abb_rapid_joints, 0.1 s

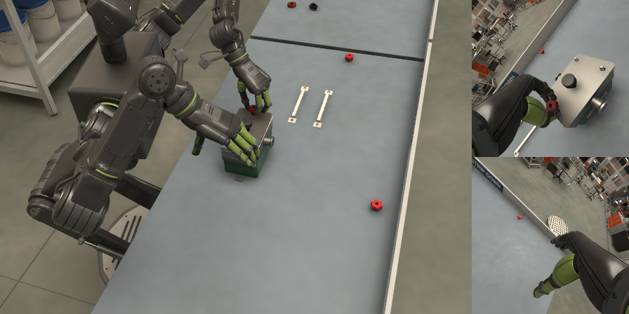R joints 138 69 -84 102 -83 105 -146, 377 -355 356, 0 0 -100, 100 0 0, 96, tips 15 -12 123, 21 106 124, 4 106 125, -13 107 122, -28 104 102. L joints 129 36 -110 131 82 -56 69, 371 38 138, 0 1 -100, -84 53 1, 20, tips 18 -30 124, 24 -62 125, 5 -67 124, -9 -41 57, -21 -41 52. Torso joints 284. Base. Camera 565 -1064 1092, -16 68 -72, 98 16 -7
T_ROB_R: MoveAbsJ [137.9,69.2,-83.6,101.9,-82.5,105.4,-146.1], vmax, fine, tool0;
T_ROB_R: g_MoveTo 96.0;
T_ROB_R: Set_thumb [14.9,-12.0,123.1];
T_ROB_R: Set_index [21.1,105.6,124.2];
T_ROB_R: Set_middle [3.9,106.3,125.3];
T_ROB_R: Set_ring [-12.5,106.7,121.6];
T_ROB_R: Set_little [-28.1,104.3,102.2];
T_ROB_L: MoveAbsJ [129.0,35.7,-110.1,130.9,81.7,-55.9,68.8], vmax, fine, tool0;
T_ROB_L: g_MoveTo 19.8;
T_ROB_L: Set_thumb [18.4,-29.7,123.9];
T_ROB_L: Set_index [23.7,-62.4,125.3];
T_ROB_L: Set_middle [5.1,-66.7,123.9];
T_ROB_L: Set_ring [-9.4,-41.0,56.9];
T_ROB_L: Set_little [-21.2,-40.6,51.9];
Set_torso [284.0];
Set_base [0.0,0.0,0.0];

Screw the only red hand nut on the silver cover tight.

T_ROB_R: MoveAbsJ [137.9,69.2,-83.7,101.8,-82.6,105.4,-146.2], vmax, fine, tool0;
T_ROB_L: MoveAbsJ [124.1,41.1,-108.5,126.5,92.9,-48.4,35.6], vmax, fine, tool0;
T_ROB_L: g_MoveTo 4.8;
T_ROB_L: Set_thumb [15.3,-61.7,110.9];
T_ROB_L: Set_index [21.1,-46.5,119.6];
T_ROB_L: Set_middle [6.1,-55.7,119.9];
T_ROB_L: Set_ring [-10.4,-41.9,56.2];
T_ROB_L: Set_little [-20.9,-40.7,51.9];
